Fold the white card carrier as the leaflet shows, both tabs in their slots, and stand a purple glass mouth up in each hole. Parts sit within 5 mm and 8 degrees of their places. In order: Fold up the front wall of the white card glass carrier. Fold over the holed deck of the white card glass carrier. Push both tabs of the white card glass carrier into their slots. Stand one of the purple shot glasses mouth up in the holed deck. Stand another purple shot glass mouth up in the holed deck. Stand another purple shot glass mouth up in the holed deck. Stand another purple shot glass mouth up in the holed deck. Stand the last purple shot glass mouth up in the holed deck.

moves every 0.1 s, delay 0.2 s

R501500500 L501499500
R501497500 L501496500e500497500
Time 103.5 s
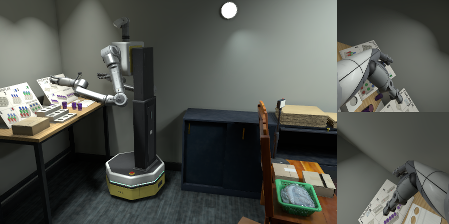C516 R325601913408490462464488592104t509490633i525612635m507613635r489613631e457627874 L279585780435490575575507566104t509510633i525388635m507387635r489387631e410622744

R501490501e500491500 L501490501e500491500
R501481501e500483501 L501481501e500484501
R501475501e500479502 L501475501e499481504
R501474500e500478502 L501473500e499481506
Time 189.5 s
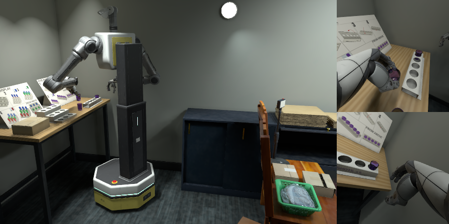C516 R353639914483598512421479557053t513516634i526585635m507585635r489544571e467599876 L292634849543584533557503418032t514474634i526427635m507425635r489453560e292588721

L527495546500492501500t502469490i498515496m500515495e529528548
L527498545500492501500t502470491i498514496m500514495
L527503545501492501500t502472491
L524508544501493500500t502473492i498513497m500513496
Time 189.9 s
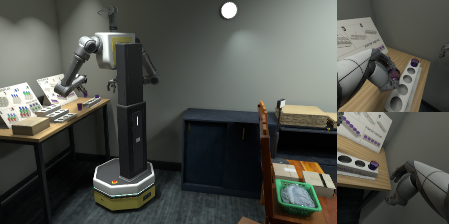C516 R352639914483598512421479557053t513516634i526585635m507585635r489544571e467599876 L303632869539584537566503425032t514475634i526427635m507425635r489453560e302601740

L520513540t502474493i498512497m500512496
L513514534500498501500t502475493
L509515528t501476493
L505511519t501477494i499511497m499511496
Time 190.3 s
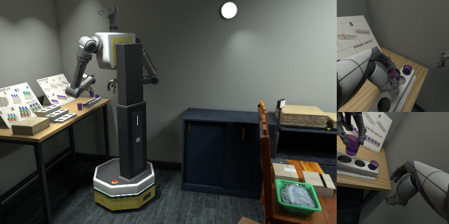C516 R353639914483598512421479558053t513516634i526585635m507585635r489544571e467599876 L311636887537584540571502430033t514475634i526427635m507425635r489453560e314608759

L502505508t501477494
Lt501477494
L500500498t501477494
Lt502476493
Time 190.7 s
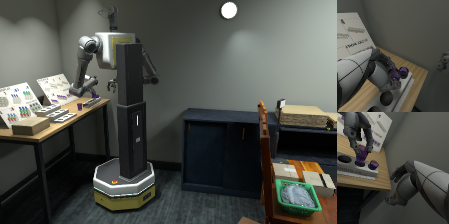C516 R353639914483598512421479557053t513516634i526585635m507585635r489544571e467599876 L313640894536584540572503430033t514475634i526427635m507425635r489453560e318608768

Lt502474493i498512497m500512496
Lt502474493
Lt502473492m500513495
Lt502473492
L499499498t502473492
Lt502473493e496499499
Lt502474493
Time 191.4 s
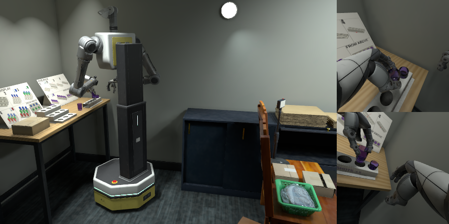C516 R353639914483598512421479557053t513516634i526585635m507585635r489544571e467599876 L313640894536584540572503430032t514475634i526427635m507425635r489453560e318608768

Lt502474493
Lt502475493m499512496
L501500499t502476493i498511497m499511496
L503510501t502477494
L505520503t502477494
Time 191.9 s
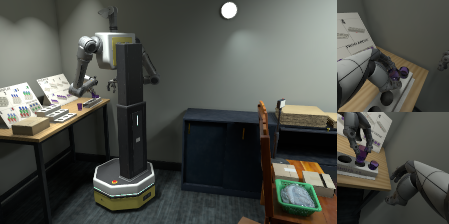C516 R353639914483598512421479557053t513516634i526585635m507585635r489544571e467599876 L312640894536584541572503430033t514475634i526427635m507425635r489453560e317608768

L505525502t502476493
L502523500t502475493
L500518499t502475493
L500512498t502474493i499512497m500512496
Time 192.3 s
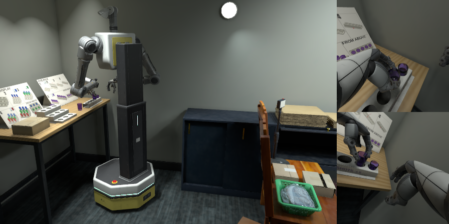C516 R353639914483598512421479557053t513516634i526585635m507585635r489544571e467599876 L314647895536584540571503430033t514475634i526427635m507425635r489453560e321609769

L500506498t502474493
Lt502474493
Lt502474493i498512497
Lt502475493
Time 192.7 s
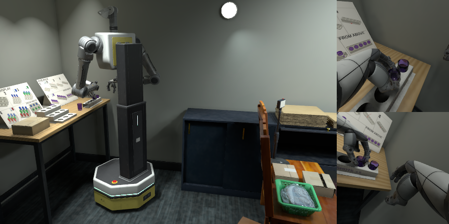C516 R353639914483598512421479557053t513516634i526585635m507585635r489544571e467599876 L314652896536584541571504430032t514475634i527427636m507425635r489453560e323609769

Lt501481495i498509497m499509497
L501503497t500493499i500503499m500503499
Lt500501500i501500500m500499500
L501503497i500499500
L501503497m500499500
